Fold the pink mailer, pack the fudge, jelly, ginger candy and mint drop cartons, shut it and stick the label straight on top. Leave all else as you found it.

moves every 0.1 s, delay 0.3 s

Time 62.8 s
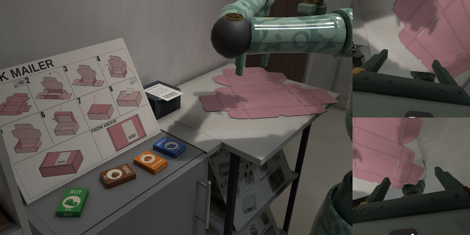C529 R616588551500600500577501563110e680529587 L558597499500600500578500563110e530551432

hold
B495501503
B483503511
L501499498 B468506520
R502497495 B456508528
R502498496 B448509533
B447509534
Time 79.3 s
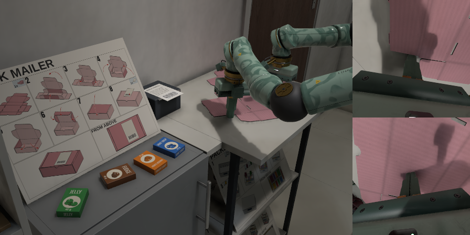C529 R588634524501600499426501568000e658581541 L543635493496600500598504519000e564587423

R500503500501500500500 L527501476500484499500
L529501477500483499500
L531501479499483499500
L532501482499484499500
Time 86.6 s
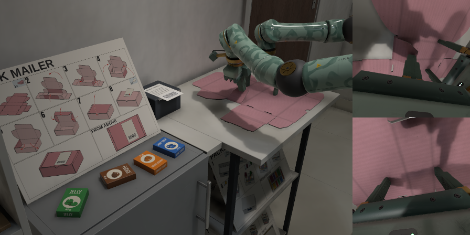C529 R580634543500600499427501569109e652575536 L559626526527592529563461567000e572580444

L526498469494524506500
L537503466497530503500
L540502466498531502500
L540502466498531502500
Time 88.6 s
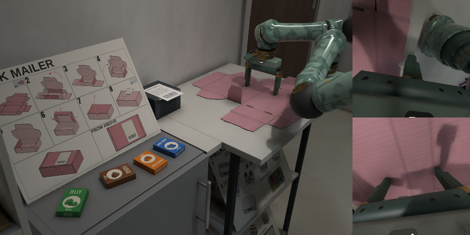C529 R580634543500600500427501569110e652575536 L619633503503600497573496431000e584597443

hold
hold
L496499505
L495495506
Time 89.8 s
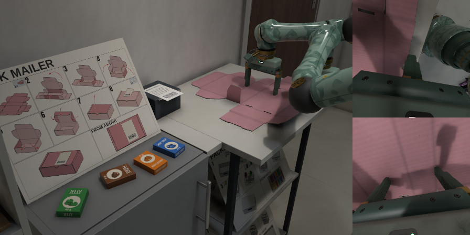C529 R579634543500600499427500569109e651575536 L616630507503600497572495431000e582593446

L485490513508500509500e495491502
L484492514509500509500
L483496516510500510500
L482499516510500511500
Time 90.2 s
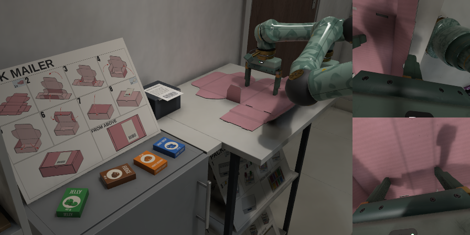C529 R579634543500600500427500568109e651575536 L613624509497600503573504431000e580588447

L482502516510500511500
L482503516511500512500
L483506516513500513500
L483507516514500515500
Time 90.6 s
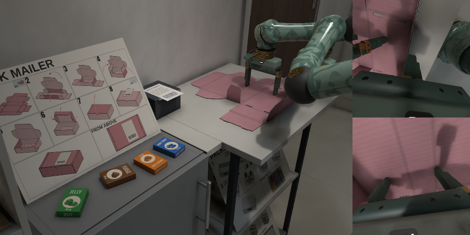C529 R579634543500600499427501568109e651575536 L607621515483597516570523433000e580588447

L482507516515500516500
L481508516514500515500
L485510513511500511500
L490512509507500507500
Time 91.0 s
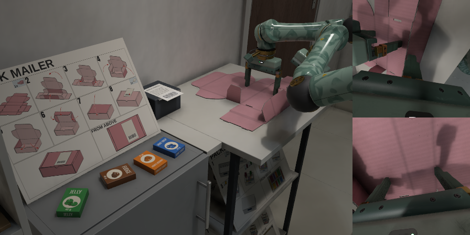C529 R579634543500600500427501568109e651575536 L600623522466588532564547439000e581593445

L492515506504499504500
L493518505501499501500
L494518504
L495518503
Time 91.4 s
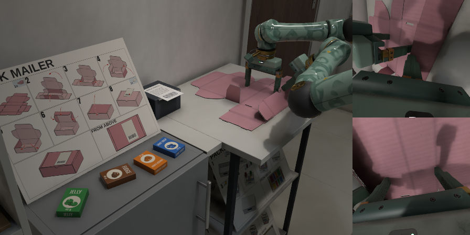C529 R580634543500600500427500568109e651575536 L595625526453576545555565448000e581595442

hold
L496514502498500498500
L500506498496500495500
L506496493492500492500
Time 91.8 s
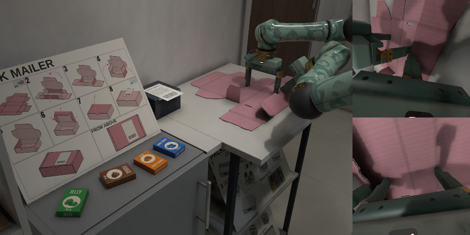C529 R580634543500600500427500569109e651575536 L595627527450573547553569450000e581596442

L515490485486500485500
L523487478481500479500e504494510
L531491471478500476500e500489511
L533496470478500477500
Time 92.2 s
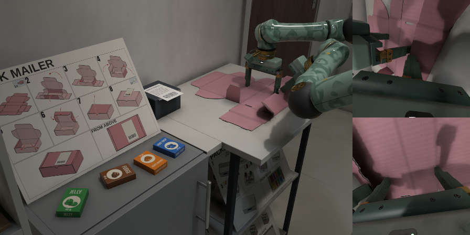C529 R580634543500600499427501569109e652575536 L595626526454578543556563446000e582596443

L522498479485500484500
hold
L501500498
hold
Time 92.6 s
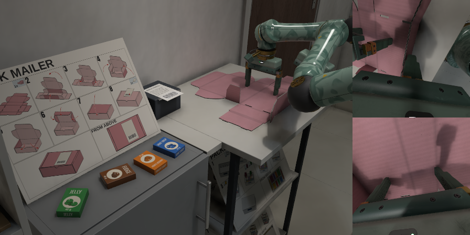C529 R580634543500600500427501569109e652576536 L605623517478595521569531435000e582592446

hold
hold
L492504486497500492500
L484509471496500485500e484514466
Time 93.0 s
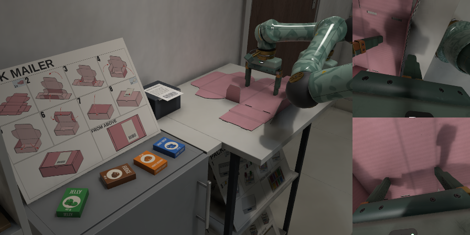C529 R580634543500600500427501569109e652575536 L609622513487598513571518432000e581590447

L477512464498500484500e484520456
L476512466500501488500e488520454
L475512469502500492500e492519454
L474512469504500493500e496518453
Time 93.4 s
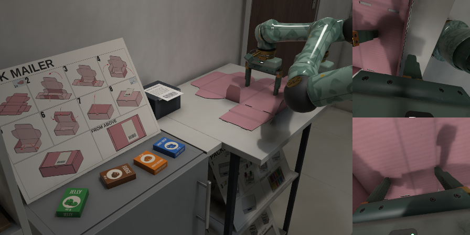C529 R580634543500600499427501569109e652575536 L606624507497599510573509432000e577593440

L473513469505500494500e499517452
L475511472505500496500e502514457
L484507483503500498500
L494503494
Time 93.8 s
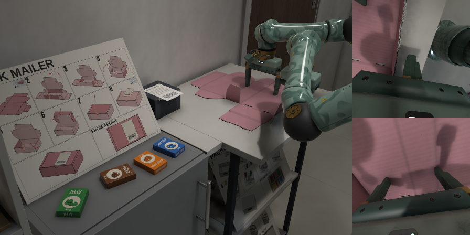C529 R580634543500600500427501569109e652575536 L596629493512598513573500432000e574601420

hold
hold
L490500494
L480500488
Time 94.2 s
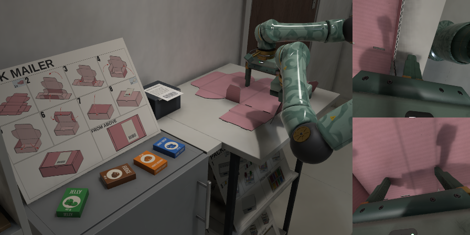C529 R580634543500600500427501569109e652575536 L589632485516597518573501432000e574605408

L473501491
L471501499500500499510
L472500508500500500508e499498507
L477500513500500500540e500498514
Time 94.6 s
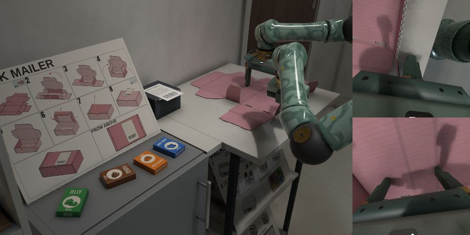C529 R580634543500600500427501569109e652575536 L585632483516597518573501432000e573604405

L489500514e501499515
L500500514500500501537
L510500517500500501500
L516500519
